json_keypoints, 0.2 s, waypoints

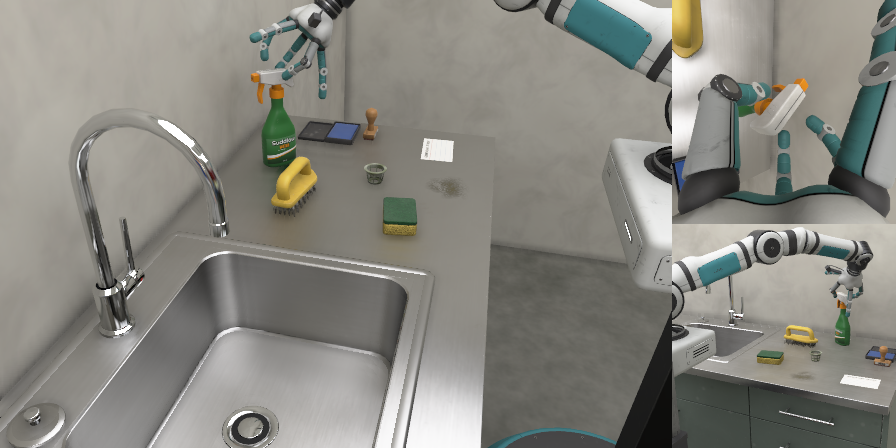R 818 -308 230, 56 40 -73, 69 -71 14, 60, tips 0 -38 146, 112 -36 129, 23 31 146, -22 31 146, -112 -36 129. Camera 396 866 607, 20 -82 -53, -97 -25 1
{"arm": {"points": [750.9, -355.9, 317.7, 790.4, -279.5, 224.9, 845.6, -336.9, 235.9], "thumb": [0.0, -38.5, 146.2], "index": [112.2, -36.4, 129.4], "middle": [22.5, 30.8, 146.1], "ring": [-22.3, 30.6, 146.1], "little": [-112.2, -36.4, 129.4]}}

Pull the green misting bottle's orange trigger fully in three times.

{"arm": {"points": [749.0, -343.3, 333.5, 784.9, -270.9, 231.6, 846.7, -348.6, 247.7], "thumb": [0.0, -50.1, 146.2], "index": [111.6, -36.2, 129.9], "middle": [29.5, 40.4, 146.1], "ring": [-29.3, 40.6, 146.1], "little": [-111.6, -36.2, 129.9]}}
